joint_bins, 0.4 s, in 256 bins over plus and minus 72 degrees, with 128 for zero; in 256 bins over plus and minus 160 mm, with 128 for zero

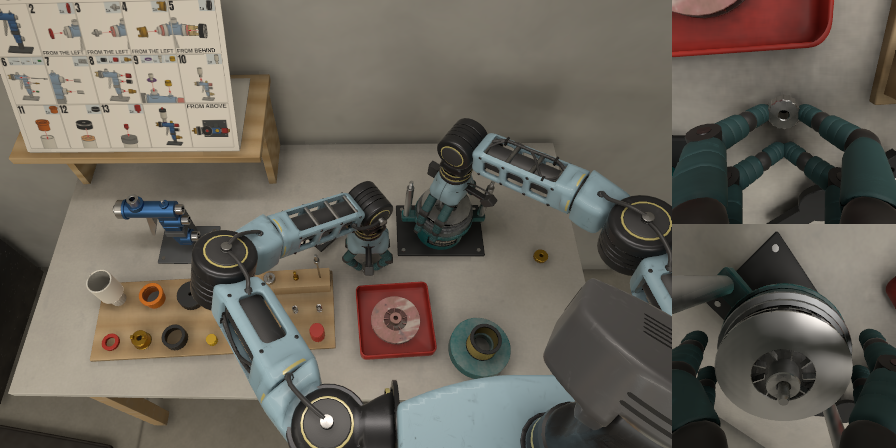R joints 88 -2 -100 51 94 -81 -89, 552 21 96, 0 -1 -100, -79 62 -1, 112, tips 18 -73 127, 19 72 128, -19 72 128, -19 -73 128. L joints 86 42 -110 96 -96 68 146, 477 184 16, 0 0 -100, 0 100 0, 20, tips 19 18 130, 19 -19 131, -19 -5 126, -19 5 126. Torso joints 650. Base. Camera -10 200 1032, 49 5 -87, 2 -100 -4

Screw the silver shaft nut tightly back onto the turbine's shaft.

134 130 132 131 130 122 129 255 128 128 128 128 128 128 128 128 128 128 128 128 129 129 128 129 128 129 128 12 128 128 128 128 128 128 128 128 128 128 128 128 128 128 128 128
